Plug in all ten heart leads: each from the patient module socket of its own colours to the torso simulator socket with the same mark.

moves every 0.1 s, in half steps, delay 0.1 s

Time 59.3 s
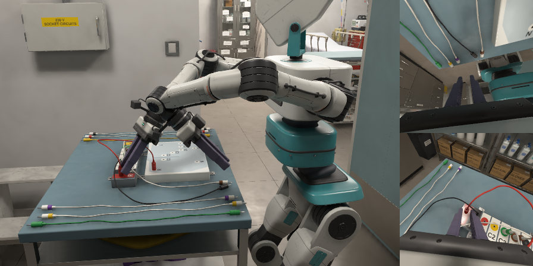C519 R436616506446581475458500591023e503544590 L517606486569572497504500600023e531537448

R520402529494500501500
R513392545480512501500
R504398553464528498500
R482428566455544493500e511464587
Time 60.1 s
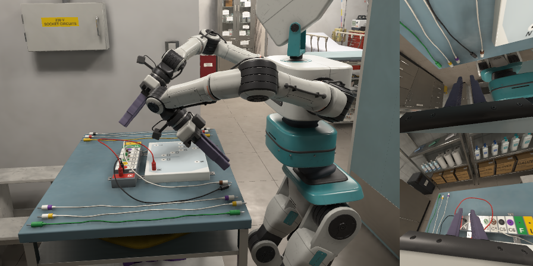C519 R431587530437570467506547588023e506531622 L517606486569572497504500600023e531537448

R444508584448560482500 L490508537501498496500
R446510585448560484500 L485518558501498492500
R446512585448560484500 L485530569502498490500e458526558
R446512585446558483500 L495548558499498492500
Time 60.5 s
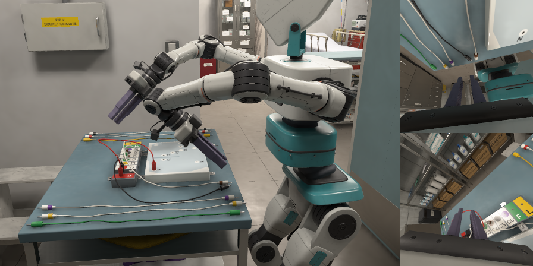C519 R419589549432566469548572550023e506538634 L515609496572569498503499600023e524542457

R446512585446558485500 L504560541
R446514585445558487500e507528535 L509554520500498498500
R449516583443558487500 L507540505
R448516585443558489500 L504522501
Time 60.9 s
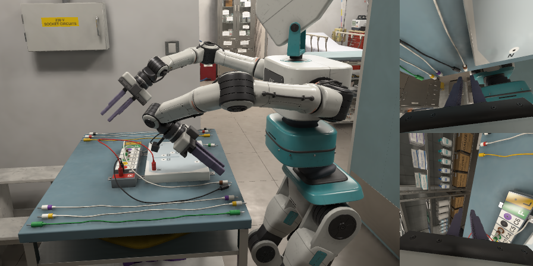C519 R407592568426562474566575491023e507545642 L515621503575566499502500600023e520549461

R446518585443556491500 L502506500
R446518585441556491500
R446518585440554493500
R446522585440554495500
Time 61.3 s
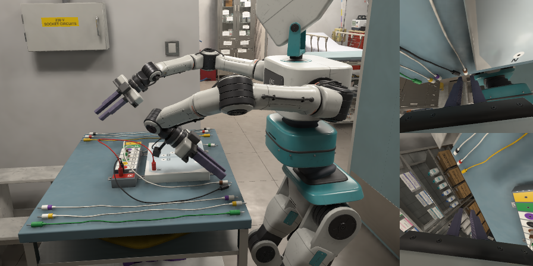C519 R395596587421558480555552434023e508554647 L516622504575566499501500600023e520549461

R445528582440554497500
R444546574442554497500e494540489
R446566562448550496500e484544471 Le500500500
R453580541466536497500e480550456
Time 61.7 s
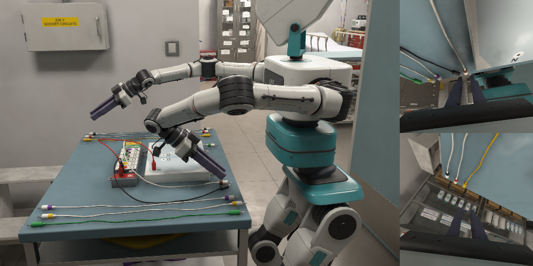C519 R383604605416554488522512403023e506563644 L516622504575567499501500600023e520549461

R462586522484522500500e482544449
R474572508496510501500e487536455
R486548500
R492524497502500500500
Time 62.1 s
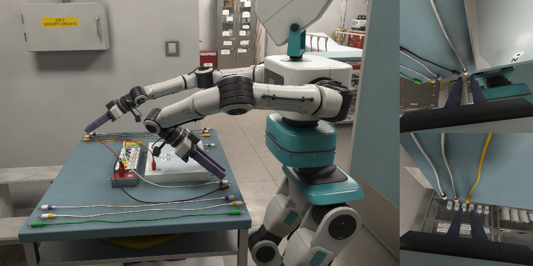C519 R376621609416553494507500400023e503572635 L516623503575567499501500600023e520549461

hold
R501500496
R500500498
hold
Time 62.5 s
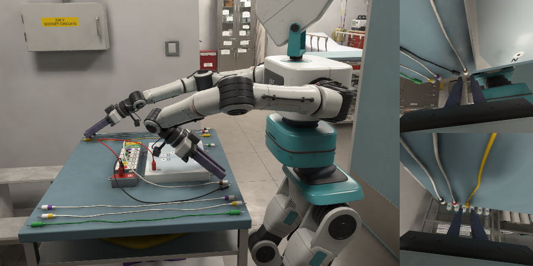C519 R375623609416553494507500400023e503572634 L516622503575567499501500600023e520549461

hold
L498510500500498500500
L498518500500496502500
L498520500
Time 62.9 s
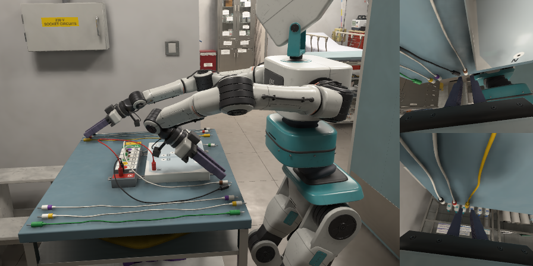C519 R375623609416553494507500400023e503572634 L516624503575567500500500600023e520550461

L500518500
L500514500
L500510500500500500477
hold
